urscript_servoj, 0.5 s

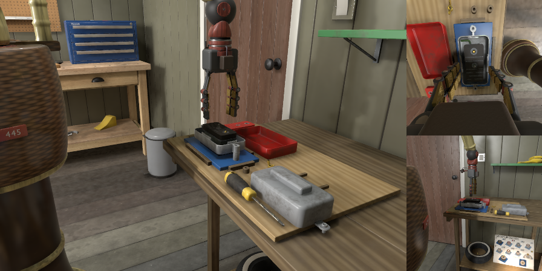R joints -51 35 36 75 0 33 72, 420 488 143, 0 0 -100, -36 -93 0, 72. Torso joints 396. Base. Camera 956 -169 377, -63 69 -34, 74 67 0
servoj([-0.8954, 0.6058, 0.6301, 1.3155, 0.0048, 0.5830, 1.2581])
rq_move(115)
set_torso([0.396])
set_base([0.000, 0.000, 0.0000])

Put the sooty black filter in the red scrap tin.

servoj([-0.8947, 0.6449, 0.6349, 1.2918, 0.0072, 0.5642, 1.2552])
set_base([0.000, 0.000, -0.0002])
